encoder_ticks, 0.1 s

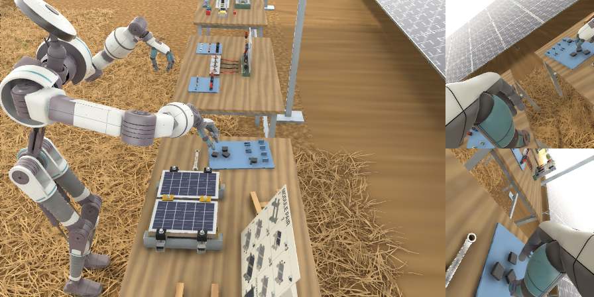R joints 111 25 -112 100 42 -37 21, 754 92 88, 48 -14 -86, 27 96 -1, 25, tips 21 26 153, 22 90 155, 9 54 93. L joints 4 56 49 133 69 -97 14, 445 525 290, 0 1 -100, -100 0 0, 40, tips 21 -28 153, 33 -89 155, 9 -88 155. Torso joints 504. Base. Camera 801 -1632 1232, 0 83 -56, 100 2 2
3305,2330,771,3189,2526,1627,2282,25,21,26,153,22,90,155,9,54,93,2091,2683,2602,3558,2832,948,2210,40,21,-28,153,33,-89,155,9,-88,155,504,0,0,2048

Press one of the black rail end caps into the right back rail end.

3302,2328,767,3181,2519,1644,2284,26,21,27,153,22,90,155,9,54,93,2092,2684,2604,3558,2834,948,2211,40,21,-28,153,33,-89,155,9,-88,155,503,0,0,2048
